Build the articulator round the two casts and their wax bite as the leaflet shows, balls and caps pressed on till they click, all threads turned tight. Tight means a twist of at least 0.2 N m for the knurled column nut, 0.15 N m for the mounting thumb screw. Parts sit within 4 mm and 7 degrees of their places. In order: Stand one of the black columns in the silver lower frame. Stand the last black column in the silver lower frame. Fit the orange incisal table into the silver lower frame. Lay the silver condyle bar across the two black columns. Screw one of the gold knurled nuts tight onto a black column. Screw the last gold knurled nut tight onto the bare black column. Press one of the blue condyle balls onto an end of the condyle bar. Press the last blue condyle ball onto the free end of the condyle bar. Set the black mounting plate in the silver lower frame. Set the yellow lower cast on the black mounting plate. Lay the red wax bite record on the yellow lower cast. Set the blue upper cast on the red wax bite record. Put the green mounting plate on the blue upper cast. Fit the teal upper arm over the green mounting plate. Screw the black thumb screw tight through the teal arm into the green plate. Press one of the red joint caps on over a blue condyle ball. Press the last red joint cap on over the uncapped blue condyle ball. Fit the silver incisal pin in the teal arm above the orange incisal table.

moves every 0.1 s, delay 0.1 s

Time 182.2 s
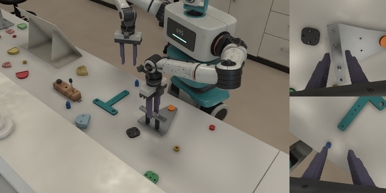C539 R475702570500600500402500518049e452627641 L505719491501600500564499576037e564636449

L516472481500491500500
L526483467500485500500e542496491
L531498460500482500500e548504491
L532511461500482500500e546513493
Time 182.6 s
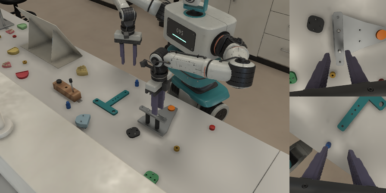C539 R475702570500600500402500518049e452627641 L511708483500600500554500584037e576633446

L529523464500483499500e539517495
L526532467499485499500
L523538470499486500500
L520539474499488500500
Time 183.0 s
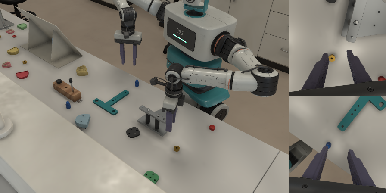C539 R475702570500600500402500518049e452627641 L524717467500600500530499595045e595640444

L513536483500492500500
L506530492
L502516497499499500500
hold
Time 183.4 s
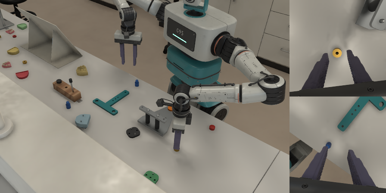C539 R475702570500600500402500518049e452627641 L530733459500600501518499598045e602647444

L500500501
hold
L500501500
L500506500
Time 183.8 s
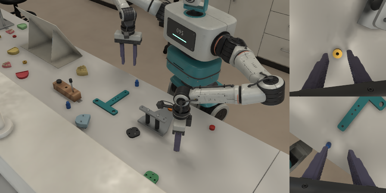C539 R475702570500600500402500518049e452627641 L531734459500600500517500598045e602647444

L500512500
L500512499
L500509500
L500505500
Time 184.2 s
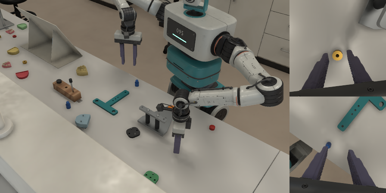C539 R475702570500600500402500518049e452627641 L531738458500600500517500598045e601649443

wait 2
L500500500500500500460
L500500500500500500460
L500500500500500500460
hold
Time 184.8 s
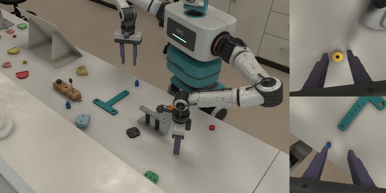C539 R475702570500600500402500518049e452627641 L531740458500600500517500598045e600649443

L500500500500500500460
L500500500500500500476
hold
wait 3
L499485501500498500500e502493501
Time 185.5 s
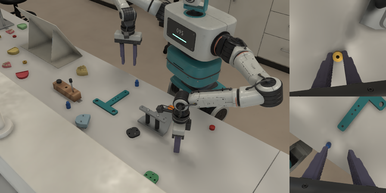C539 R475702570500600500402500518049e452627641 L531740458500600500517500598023e600649443

L498469503500494500500e505489501
L494463508500480500500e499488501
L490465514500465500500e492486500
L488466517501458499500e487486500
